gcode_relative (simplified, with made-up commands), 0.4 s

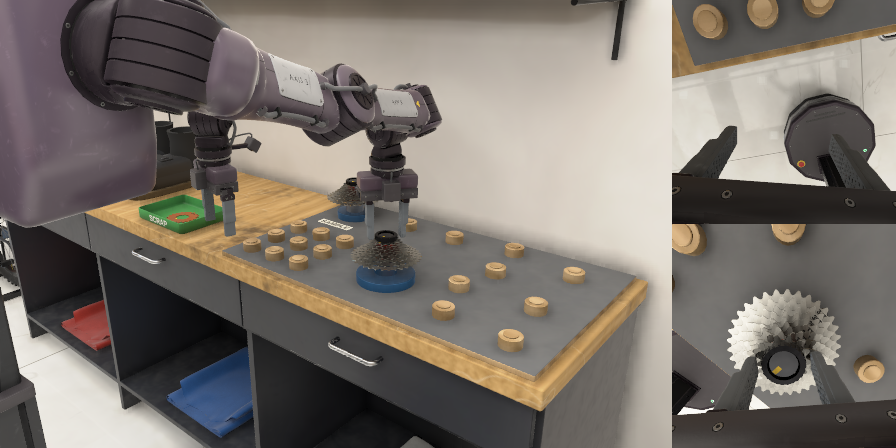R 643 -104 897, 0 0 -100, 74 -67 0, 53. L 445 161 919, 0 0 -100, -33 -94 0, 93. Base. Camera -314 -757 1355, 72 59 -36, 63 -78 -2

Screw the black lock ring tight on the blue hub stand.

T1 G91 G1 X0.5 Y0.3 Z-0.1 A-0.2 B0.1 C-0.3 S32.0
